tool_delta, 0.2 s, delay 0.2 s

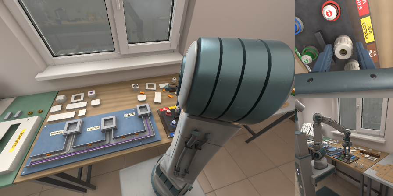R 184 482 407, 0 100 0, -1 0 100, 43. Base. Camera 550, 0 70 71, 100 0 0

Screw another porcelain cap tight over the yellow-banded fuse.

R500500500500500388500 B500500500
